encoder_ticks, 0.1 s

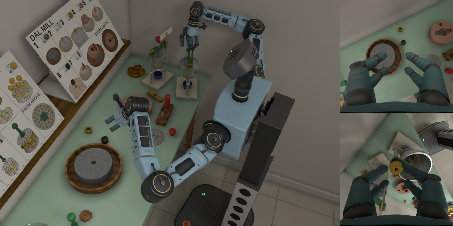R joints 131 70 -119 89 -70 93 49, 479 -393 263, 6 14 -99, -85 52 2, 33, tips 19 -25 131, 19 25 131, -19 25 131, -19 -25 131. L joints 112 81 -88 128 -94 81 -59, 466 282 299, 55 -7 -83, -27 -96 -10, 39, tips 18 27 131, 19 -28 131, -19 -27 131, -19 27 131. Torso joints 732. Base. Camera -149 1011 1386, 31 -61 -73, -87 -49 4
3533,2843,691,3064,1248,3111,2609,33,19,-25,131,19,25,131,-19,25,131,-19,-25,131,3326,2971,1048,3507,976,2966,1373,39,18,27,131,19,-28,131,-19,-27,131,-19,27,131,732,0,0,2048

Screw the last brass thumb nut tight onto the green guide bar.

3494,2818,723,3028,1273,3177,2137,33,19,-24,131,19,25,131,-19,25,131,-19,-25,131,3326,2970,1049,3507,976,2967,1373,39,18,27,131,19,-28,131,-19,-27,131,-19,27,131,732,0,0,2048
